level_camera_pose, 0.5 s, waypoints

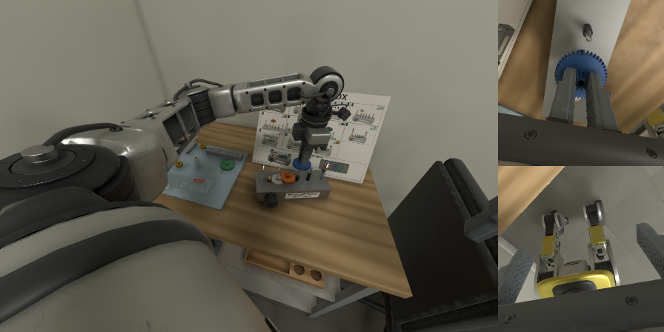R 254 142 30, 0 100 0, 71 0 -71, 110. L 161 323 376, 0 100 0, 5 0 -100, 13. Base. Head 45 43. Camera 466, 0 68 73, 100 0 0
R564536258500600500571500429110 L540581344500600500505500400013 B500500500 E500500

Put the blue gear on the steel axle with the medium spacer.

R564536257 L540583344500600500508500400000 E499500
